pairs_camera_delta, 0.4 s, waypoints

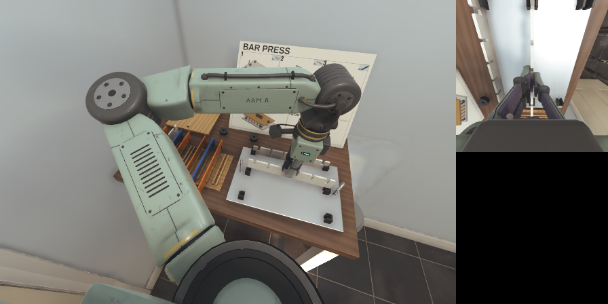R 172 49 516, -4 64 77, -29 73 -62, 4. Base. Head 14 50. Camera 1344, 0 -65 -76

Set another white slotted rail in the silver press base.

position x=+0 y=+7 z=+8 rotation rx=+0.0 ry=-0.1 rz=+0.0 grip=-4 | base forward=+0 left=+0 turn_left=+0.0
